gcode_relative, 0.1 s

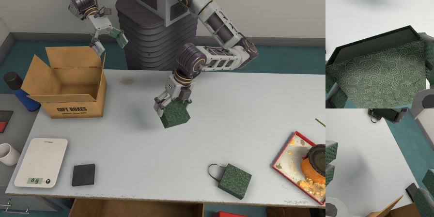R 465 240 323, 6 85 -53, 95 12 30, 112. L 455 565 234, 31 -6 -95, -92 25 -31, 97. Camera 819 927 968, -38 -43 -82, -74 68 -1

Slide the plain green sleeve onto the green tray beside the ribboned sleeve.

T2 G91 G1 X-1.2 Y21.0 Z-7.5 A0.9 B0.0 C-3.1 S91.6
